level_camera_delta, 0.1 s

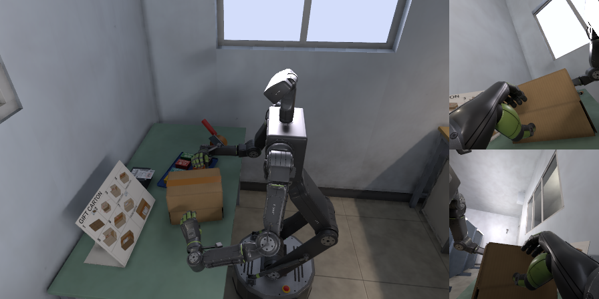R -126 1021 1315, 19 30 -93, -40 -85 -35, 50, tips 15 15 125, 21 79 125, 4 80 125, -12 80 122, -27 81 110. L -146 1060 971, 1 49 87, 33 82 -47, 50, tips 15 -15 124, 21 -79 125, 4 -79 125, -13 -80 122, -28 -82 109. Base. Camera 1177, -1 57 82, 100 1 0

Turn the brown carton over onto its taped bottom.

R474528493506493509501t500500500i500500500m500500500r500500500 L505509523506500499500t500500500i500500500m500501500r500500500l500500500 B500500500
